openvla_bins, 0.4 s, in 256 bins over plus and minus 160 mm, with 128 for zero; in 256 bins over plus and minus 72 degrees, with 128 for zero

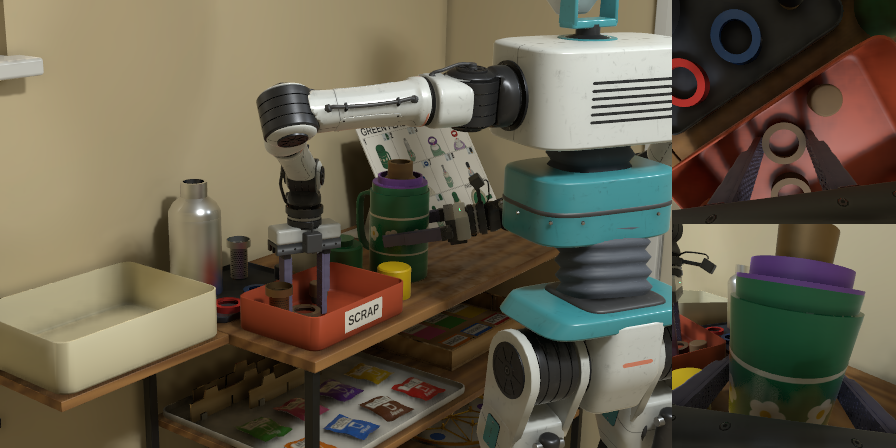R 112 16 2259, -98 15 11, 6 -27 96, 123. L -59 160 2030, -1 96 27, 90 -11 43, 59. Base. Camera 725, 0 -96 -27

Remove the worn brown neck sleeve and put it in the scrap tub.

128 128 128 128 128 128 224 128 128 128 128 128 128 198 128 128 128
